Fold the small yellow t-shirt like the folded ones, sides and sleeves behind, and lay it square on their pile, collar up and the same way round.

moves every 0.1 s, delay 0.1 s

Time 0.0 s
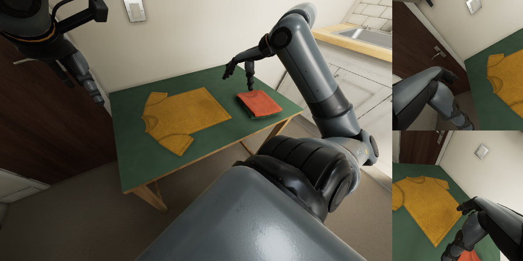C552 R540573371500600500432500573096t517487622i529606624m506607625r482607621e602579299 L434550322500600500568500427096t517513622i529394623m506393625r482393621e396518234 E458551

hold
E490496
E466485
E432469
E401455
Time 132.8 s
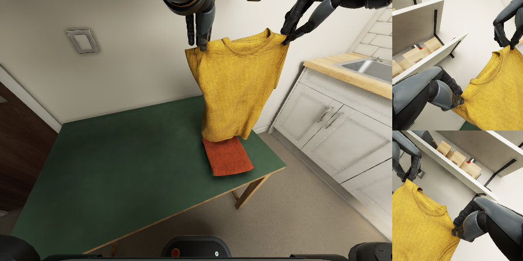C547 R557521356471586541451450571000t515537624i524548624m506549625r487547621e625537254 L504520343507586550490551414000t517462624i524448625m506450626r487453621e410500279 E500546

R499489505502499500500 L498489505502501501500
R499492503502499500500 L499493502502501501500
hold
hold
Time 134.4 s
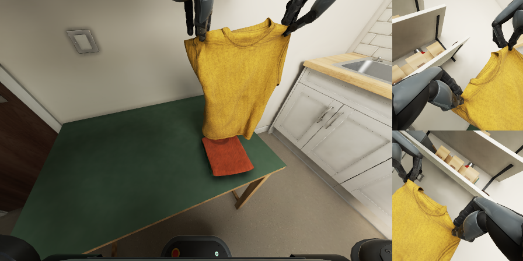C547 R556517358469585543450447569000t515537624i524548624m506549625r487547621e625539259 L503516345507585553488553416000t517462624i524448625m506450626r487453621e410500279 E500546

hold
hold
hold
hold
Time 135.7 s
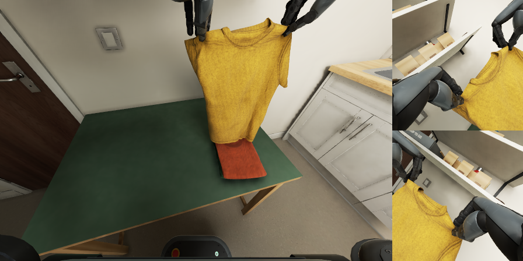C547 R556517358469585543450447569000t515537624i524548624m506549625r487547621e625539259 L503516345507585553488553416000t517462624i524448625m506450626r487453621e409500278 E500546

B500500572
R499500500 L499499500 B500500576
B500500578
B500500578
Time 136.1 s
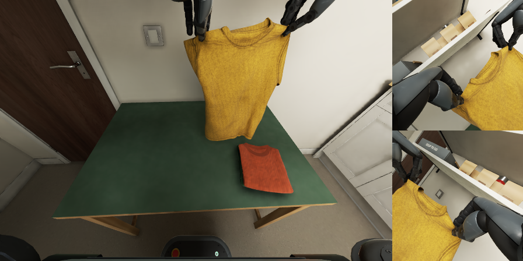C547 R556517358469585543450447569000t515537624i524547624m506549625r487547621e626539255 L503516345507585553488553416000t517462624i524448625m506450626r487453621e411500281 E500546

L499500499 B500500575
B500500570
B500500562
B500500554
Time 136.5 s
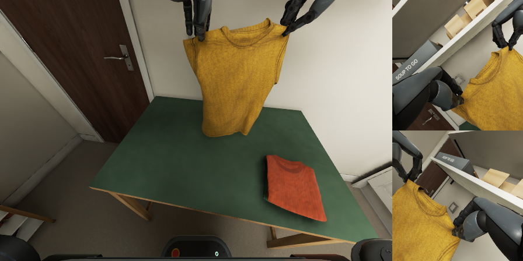C547 R556517358469585543450447569000t515537624i523547624m506549625r487547621e626539256 L503516345508585553488553416000t517461624i524448625m506450626r487453621e411500280 E500546

R502500499 B500500544
L501499499 B500500532
R502499499 L502499499 B500500519
B500500508
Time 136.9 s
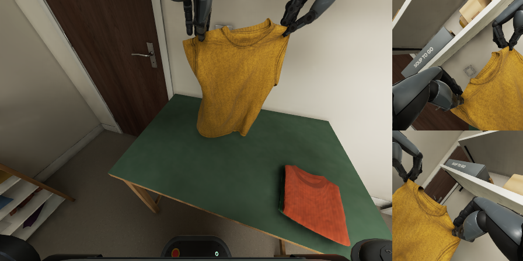C547 R556517358469585543450447569000t514537624i523547624m506549625r487547621e625539258 L503516345508585553488553416000t517461624i524448625m506450626r487453621e410500279 E500546

L502500500
R502500500
hold
hold
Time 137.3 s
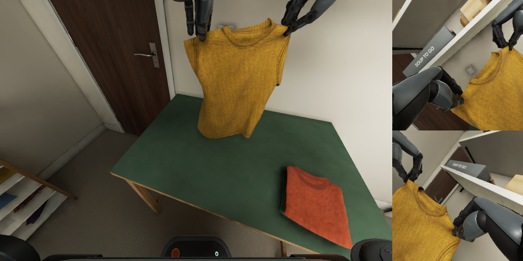C547 R556517358469585543450447569000t514537624i523547624m506549625r487547621e625539259 L504516345507585553488553416000t517461624i524448625m506450626r487453621e410500279 E500546

hold
hold
hold
hold
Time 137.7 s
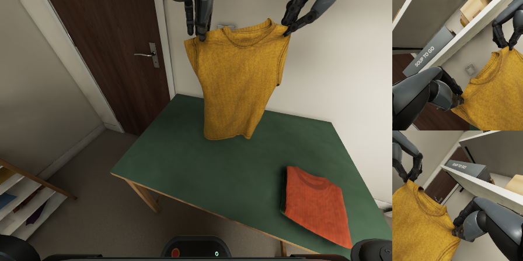C547 R556517358469585543450447569000t514537624i523547624m506549625r487547621e625539259 L504516345507585553488553416000t517461624i524448625m506450626r487453621e410500279 E500546

hold
hold
hold
hold
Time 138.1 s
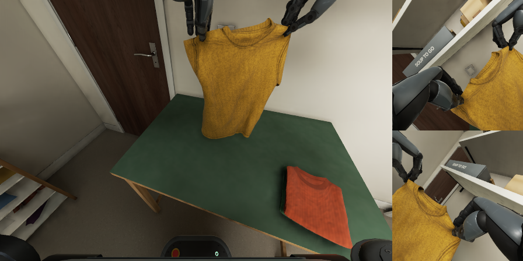C547 R556517358469585543450447569000t514537624i523547624m506549625r487547621e625539259 L504516345507585553488553416000t517461624i524448625m506450626r487453621e410500279 E500546

hold
hold
hold
hold
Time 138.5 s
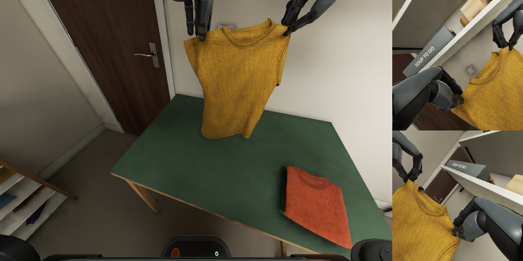C547 R556517358469585543450447569000t514537624i523547624m506549625r487547621e625539259 L504516345507585553488553416000t517461624i524448625m506450626r487453621e410500279 E500546

hold
hold
hold
hold
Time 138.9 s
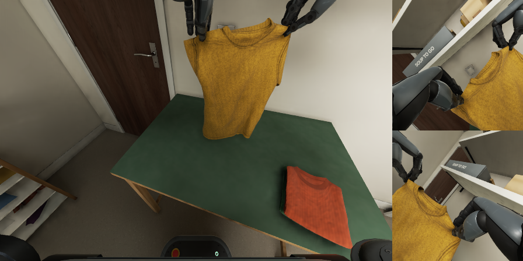C547 R556517358469585543450447569000t514537624i523547624m506549625r487547621e625539259 L504516345507585553488553416000t517461624i524448625m506450626r487453621e410500279 E500546

hold
hold
hold
hold
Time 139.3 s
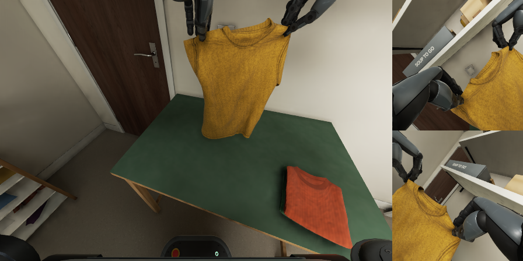C547 R556517358469585543450447569000t514537624i523547624m506549625r487547621e625539259 L504516345507585553488553416000t517461624i524448625m506450626r487453621e410500279 E500546

hold
hold
hold
hold
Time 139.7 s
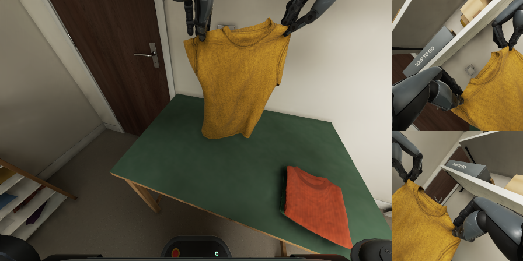C547 R556517358469585543450447569000t514537624i523547624m506549625r487547621e625539259 L504516345507585553488553416000t517461624i524448625m506450626r487453621e410500279 E500546

hold
hold
R496502501502500502500 L496501499
R492504502505499503500 L493503499501499500500
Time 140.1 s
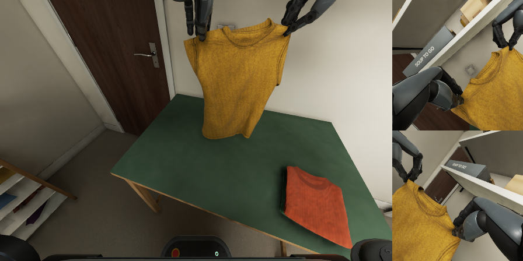C547 R556517358469584543451447569000t514537624i523547624m506549625r487547621e625539259 L503516345507585553488553416000t517461624i524448625m506450626r487453621e410500279 E500546

R489505503506499504500 L490504499501498500500
R488505504506499505500 L489504498
R487505504507499505500 L488504498500498500500
R487506505508499505500 L488505498501498500500
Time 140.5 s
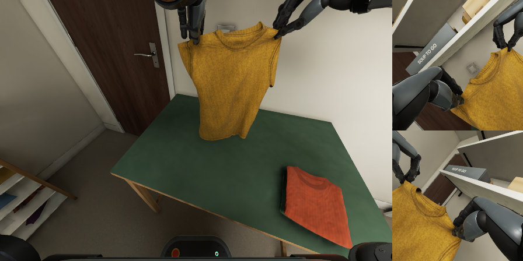C547 R551519360463578550454438563000t514537624i523547624m506549625r487547621e625541257 L499518345506584554489554417000t517461624i524448625m506450626r487453621e407501277 E500546

R486506505508498506500 L487505498501498500500
R485507506508498506500 L486505498501497500500
R485507507508498506500 L486505499500497500500
R483506507508498506500 L486505499500497500500
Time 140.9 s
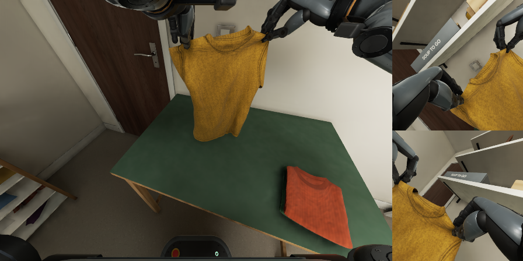C547 R544522363454567558459426553000t514537624i523547624m506549625r487547621e626545258 L493520344504583555493555417000t517461624i524448625m506450626r487453621e402503274 E500546

R482506508507497506500 L485505499500497500500
R482505509506497505500 L485504499500497500500
R481504511505497504500 L485504499500497500500
R481503511504497503500 L485502500500497500500
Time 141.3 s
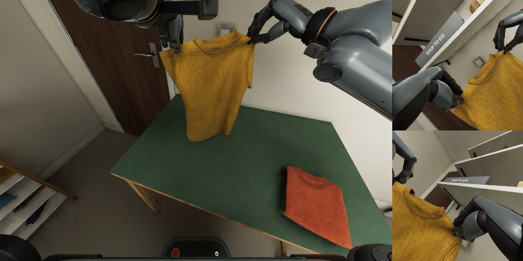C547 R535523366447558562462418544000t514537624i523547624m506549625r487547621e624556267 L486522343502583556497556417000t517461624i524448625m506450626r487453621e398505271 E500546

R480502511503496502500 L485501500500496500500
R480502512502496501500 L485501500500496500500
R479501513501495501500 L485501500500496500500
R479501514501495501500 L485500500500496501500
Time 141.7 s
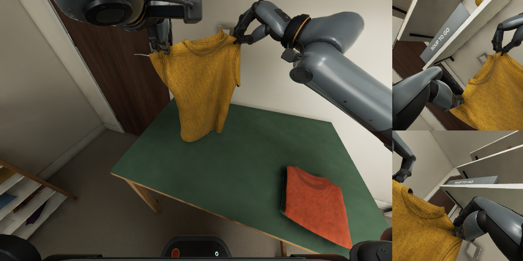C547 R527524371442555561462416539000t514537624i523547624m506549625r487547621e620560274 L481523344500583556501556417000t517461624i524448625m506450626r487453621e396506269 E500546

R479500513501495501500 L486500500500496501500
R479500513501495501500 L487501501500496500500
R478500513501495501500 L487501501499496500500
R478501514501495501500 L487501501499496500500
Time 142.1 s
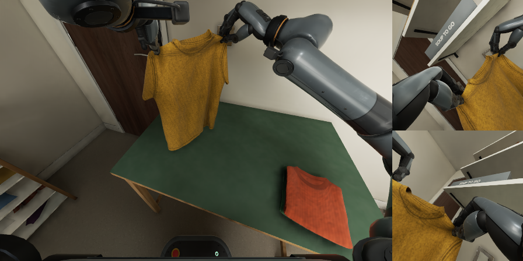C547 R518524376437553556460415536000t514537624i523547624m506549625r487547621e614561284 L474523344496583555506556417000t517461624i524448625m506450626r487453621e394508267 E500546

R478501515501495501500 L487500502500496500500
R478500514501494501500e487490516 L488500502500496500500
R479500514501494501500e487489515 L489500501499496500500
R480500514501494501500e484490517 L489500501499496500500
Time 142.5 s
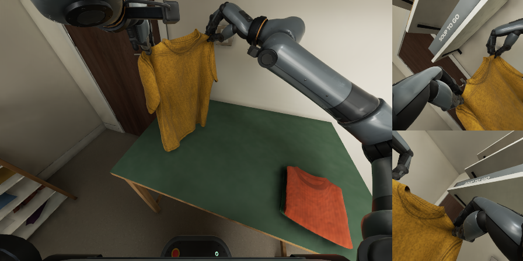C547 R507525382432552551458415531000t514537624i523547624m506549625r487547621e608559292 L469524345493584555511555417000t517461624i524448625m506450626r487453621e392509265 E500546

R479500514500494501500e482495517 L490500502499497500500
R479500514500494501500e479500518 L491500503499497500500
R480500514501494500500 L491500504499496500500
R481500513501494500500 L492500504499496500500e501497498
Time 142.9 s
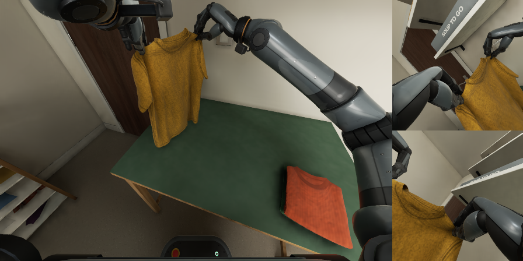C547 R498525388426551545457414527000t514537624i523547624m506549625r487547621e600556299 L465524346490584553515554417000t517461624i524448625m506450626r487453621e391509265 E500546

R481501513500494500500 L494500503499497500500
R482500512500494500500 L494499503499497500500
R483499512501495500500 L494500503499497500500
R483500512501495501500 L495500504499497500500
